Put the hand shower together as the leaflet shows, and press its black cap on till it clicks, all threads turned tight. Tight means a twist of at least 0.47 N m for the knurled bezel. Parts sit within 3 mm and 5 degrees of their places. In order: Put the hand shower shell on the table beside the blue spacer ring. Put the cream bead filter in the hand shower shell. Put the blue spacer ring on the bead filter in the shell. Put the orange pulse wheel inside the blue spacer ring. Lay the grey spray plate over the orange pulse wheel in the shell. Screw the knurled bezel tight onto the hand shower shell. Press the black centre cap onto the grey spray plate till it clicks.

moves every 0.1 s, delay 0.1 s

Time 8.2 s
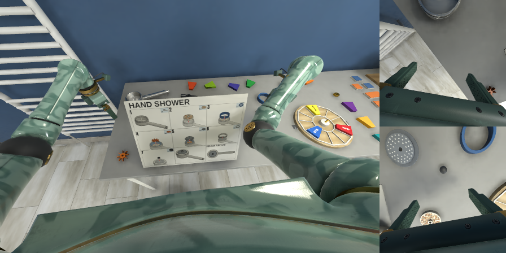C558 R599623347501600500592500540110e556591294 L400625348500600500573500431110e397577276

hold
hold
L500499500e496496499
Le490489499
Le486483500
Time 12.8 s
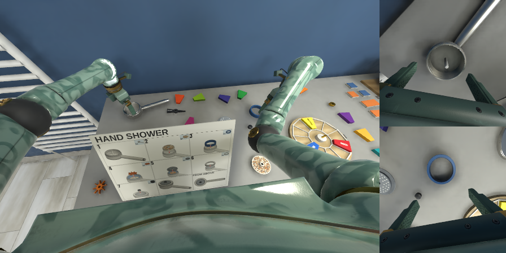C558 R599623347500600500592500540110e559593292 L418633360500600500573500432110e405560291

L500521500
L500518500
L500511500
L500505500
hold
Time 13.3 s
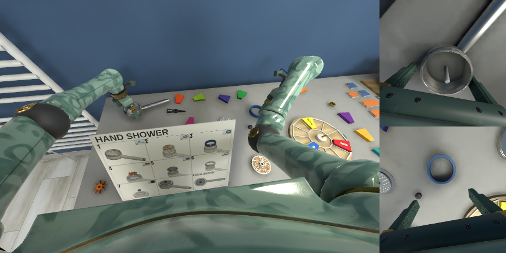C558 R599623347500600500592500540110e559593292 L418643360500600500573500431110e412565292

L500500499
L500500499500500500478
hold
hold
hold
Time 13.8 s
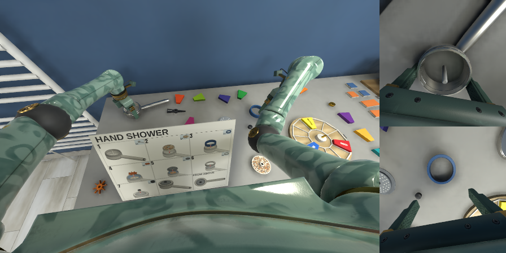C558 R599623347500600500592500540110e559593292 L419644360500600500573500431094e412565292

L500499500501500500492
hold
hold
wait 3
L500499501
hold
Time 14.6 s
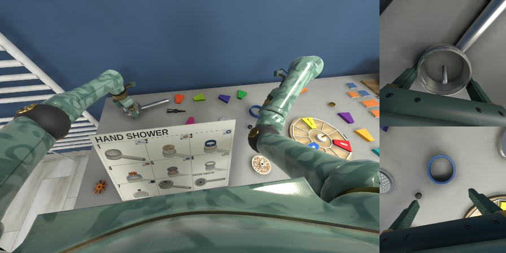C558 R599623347500600500592500540110e559593292 L419643360500600500573500431094e412565292

L500498500
hold
hold
L500499500500500499514
hold
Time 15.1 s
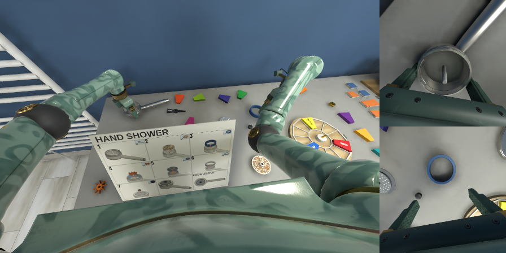C558 R599623347500600500592500540110e559593292 L418643360499600500573500431094e412565292

hold
hold
L501500501
L504500503
L506499505
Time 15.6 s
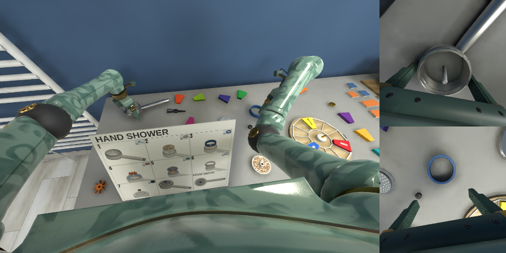C558 R599623347500600500592500540110e559593292 L419643361500600500573500431108e414565292

L505499505
L503499503
hold
hold
L500500500500500500480
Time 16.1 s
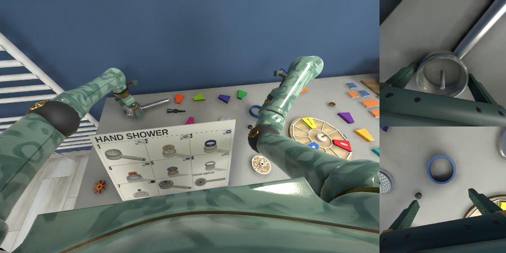C558 R599623347500600500592500540110e559593292 L421643362500600500573500431108e417565294

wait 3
L500499500500500500491
hold
hold
L500488499500499500500
L501477498500498500500
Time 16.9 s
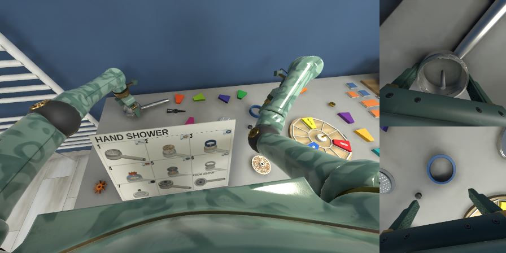C558 R599623347500600500592500540110e559593292 L421643362500600500573500431095e418565294

L504465491500495500500e464483491
L509462480500492499500
L515467466500490499500
L519478457499489499500
L520487455499490499500
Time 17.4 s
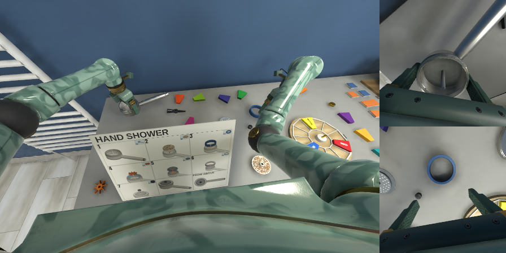C558 R599623347500600500592500540110e560593292 L425627353499600501581501441095e400558288

L519493460499491498500
L515497471499494498500
L509499481499496499500
L505500491
hold
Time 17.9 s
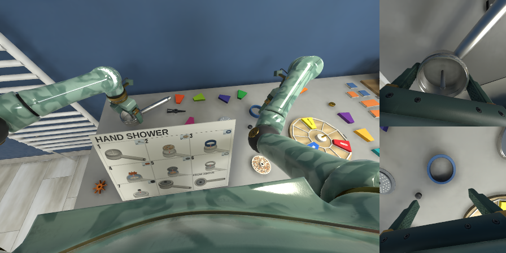C558 R599623347500600500592500540110e560593292 L432625337500600500587500451095e389556281

hold
L500499499
hold
B500497500
B500493500
B499487500
B498482500
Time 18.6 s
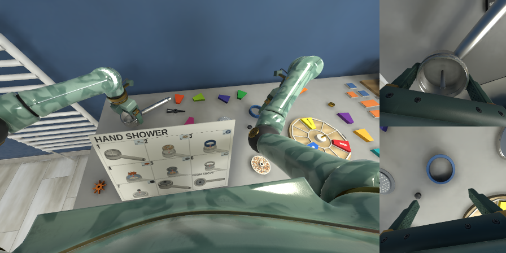C558 R599623347500600500592500540110e561593292 L432625337500600500587500451095e390556281

B498476500
B497472500
B497467500
B496463500
B496458500
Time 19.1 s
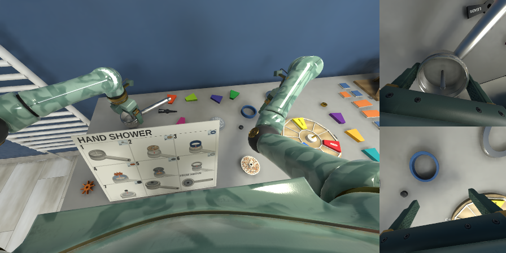C558 R599623347500600500592500540110e560593292 L432625337500600500587500451095e389556281

B495453500
B495450500
B495447500
B495445500
B495443500
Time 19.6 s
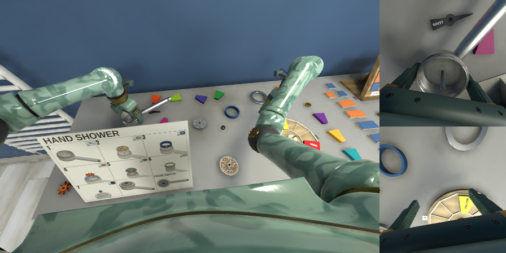C558 R599623347500600500592500540110e563593292 L432625337500600500587500451095e392556281

B494441500
B494438500
B494438500
B494437500
B494437500
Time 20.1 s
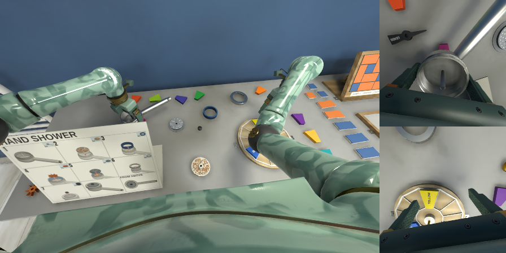C558 R599623347500600500592500540110e563593292 L432625337500600500587500451095e392556281

B494437500
B494438500
B494440500
B494442500
B495445500
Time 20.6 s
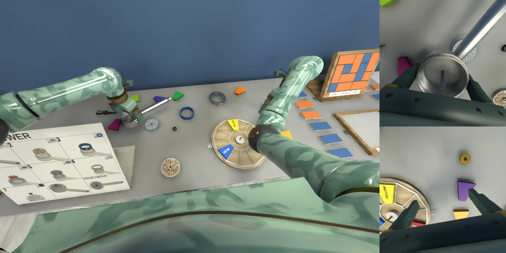C558 R599623347500600500592500540110e559593292 L432625337500600500587500451095e389556281

B495448500
B495450500
B495453500
B496457500
B497462500
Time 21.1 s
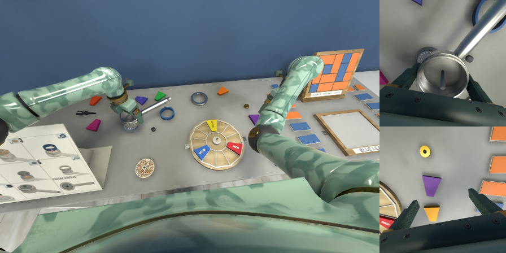C558 R599623347500600500592500540110e561593292 L432625337500600500587500451095e391556281

L499499500 B497467500
B497471500
L500498499501500499500 B498476500
B498481500
L499499500 B499486500
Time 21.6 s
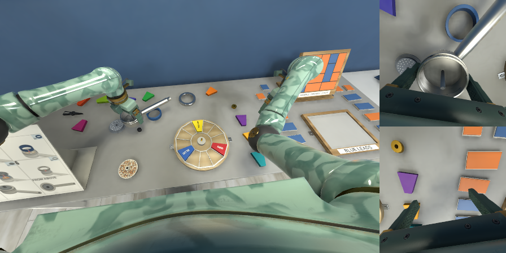C558 R599623347500600500592500540110e559593292 L432625337500600500587500451095e388556281

B499492500
hold
hold
L504499489500497499500
L510499478500494500500
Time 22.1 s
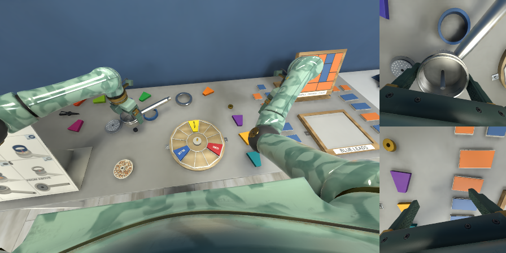C558 R599623347500600500592500540110e559593292 L432625337501600500587500451095e389556281

L517499465500491500500
L521499457500489500500
L521500456500488499500
L519501461499489499500
L514503472499492500500
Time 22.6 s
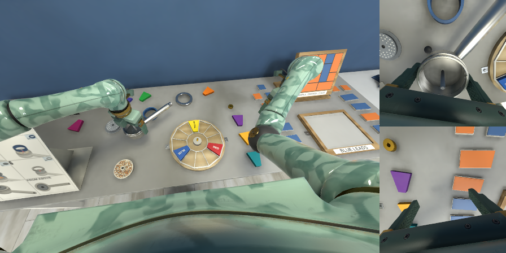C558 R599623347500600500592500540110e560593292 L440625320500600501594500466095e384555276

L508504484499496500500
L503502493500498499500
L501500498
hold
hold
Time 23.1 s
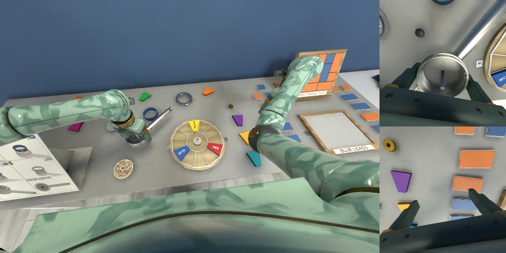C558 R599623347500600500592500540110e560593292 L444627312501600500597499475095e383556275

hold
hold
L500509500
L500520501
L500529501
L500530501
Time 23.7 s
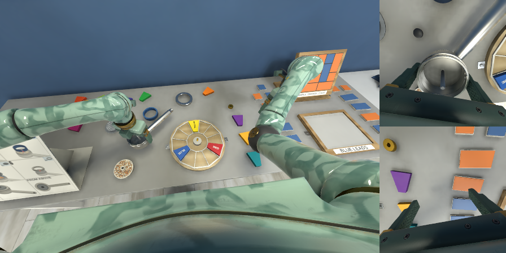C558 R599623347500600500592500540110e559593292 L444631312501600500597499474095e384559275

L500524500501500500500
L500516500
L500509500
L500505500
hold
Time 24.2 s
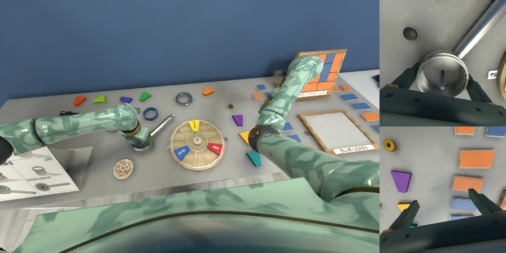C558 R599623347500600500592500540110e559593292 L444643313500600500597500474095e386565274

hold
L500501500500500500513
hold
hold
hold
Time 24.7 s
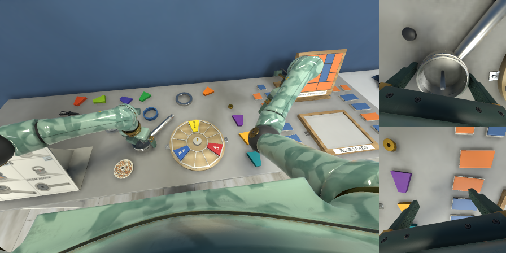C558 R599623347500600500592500540110e559593292 L444644313500600500597500474108e387565274

L500497499
L500489499
L500480499
L500469499
L499462497
